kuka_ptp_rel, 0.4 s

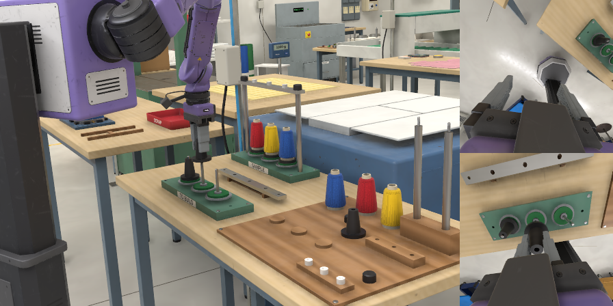R joints 121 -2 30 98 -34 -42 93, 459 -56 144, -1 0 -100, -42 -91 1, 28. L joints 170 87 25 131 -34 -124 86, 360 330 364, 0 0 -100, 0 -100 0, 94. Torso joints 838. Base. Camera -784 -1088 534, 77 58 -25, 59 -81 -6

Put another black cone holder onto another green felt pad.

R: PTP_REL {A1 -1.34, A2 -0.80, A3 -0.65, A4 -0.72, A5 -0.62, A6 1.20, A7 -0.04}
R: GRIP(0.0)
L: PTP_REL {A1 -0.01, A2 -0.05, A3 0.00, A4 -0.01, A5 0.00, A6 0.05, A7 -0.02}
